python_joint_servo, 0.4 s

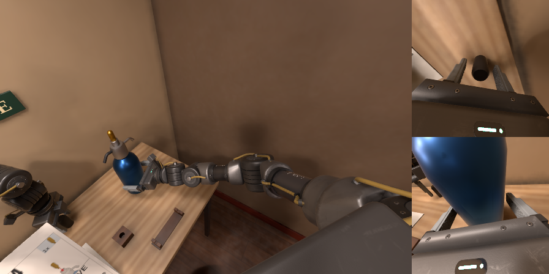R joints 47 11 -86 63 4 2 -127, 632 87 80, 52 80 -31, 84 -55 0, 110. L joints 77 34 -114 69 -58 1 32, 564 360 33, 0 0 -100, 100 -9 0, 60. Torso joints 782. Base. Camera 125 -31 740, 65 -27 -71, -39 -92 0
right.servo_j([0.823, 0.190, -1.493, 1.094, 0.062, 0.032, -2.210])
right.gripper.move(0.110)
left.servo_j([1.349, 0.598, -1.987, 1.200, -1.004, 0.014, 0.560])
left.gripper.move(0.060)
torso.move(0.782)
base.move(0.000, 0.000, 0.000)

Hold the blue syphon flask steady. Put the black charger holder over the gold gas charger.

right.servo_j([0.825, 0.152, -1.494, 1.023, 0.062, 0.066, -2.208])
right.gripper.move(0.056)
left.servo_j([1.348, 0.598, -1.986, 1.199, -1.004, 0.014, 0.560])
left.gripper.move(0.006)
